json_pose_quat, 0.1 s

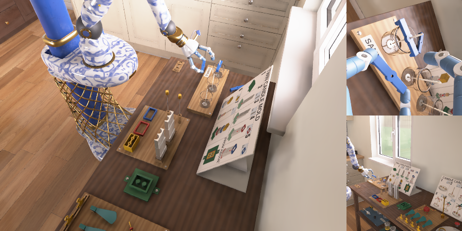R 537 241 108, 73 21 -65, 54 -75 37, 80, tips 0 -52 146, 35 20 146, -43 27 147. Base. Camera 847 -653 849, -30 55 -78, 88 48 0
{"arm": {"position": [0.537, 0.241, 0.108], "rotation": [0.049, 0.838, 0.348, 0.418], "gripper": 0.080, "thumb": [0.000, -0.052, 0.146], "index": [0.035, 0.020, 0.146], "middle": [-0.043, 0.027, 0.147]}, "base": [0.000, 0.000, 0.000]}

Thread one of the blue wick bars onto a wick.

{"arm": {"position": [0.573, 0.214, 0.134], "rotation": [0.061, 0.848, 0.322, 0.417], "gripper": 0.065, "thumb": [0.000, -0.048, 0.147], "middle": [-0.039, 0.020, 0.146]}}
